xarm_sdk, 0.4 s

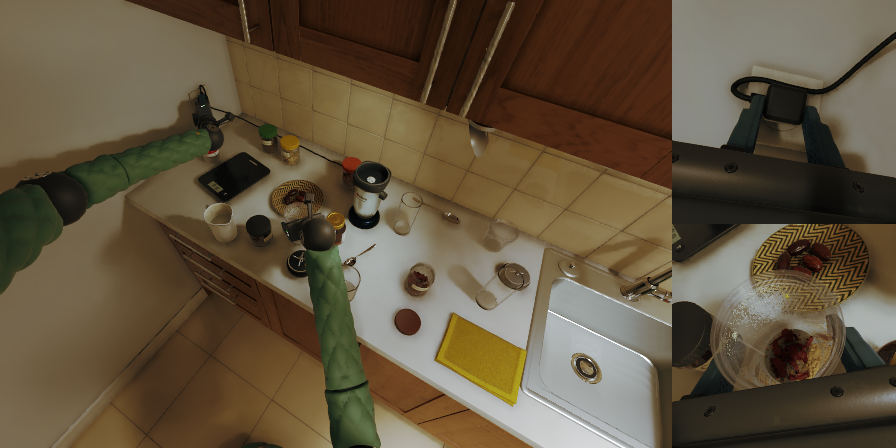R 767 294 79, 42 64 -64, 84 -55 0, 82. L 966 884 160, 60 80 3, 0 3 -100, 39. Base. Camera 323 -80 832, 53 29 -80, 54 -84 5
right.set_servo_cartesian([767.3, 293.8, 79.2, 179.9, -50.0, 56.7])
right.set_gripper_position(632)
left.set_servo_cartesian([966.4, 883.9, 159.8, -88.5, 0.8, -37.2])
left.set_gripper_position(300)
base.move(0.0, 0.0, 0.0)

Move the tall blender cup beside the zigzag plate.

right.set_servo_cartesian([767.7, 296.6, 78.4, 179.8, -49.9, 56.8])
right.set_gripper_position(555)
left.set_servo_cartesian([965.2, 886.8, 157.8, -88.6, 0.8, -36.7])
left.set_gripper_position(228)
base.move(0.2, 0.4, 0.1)
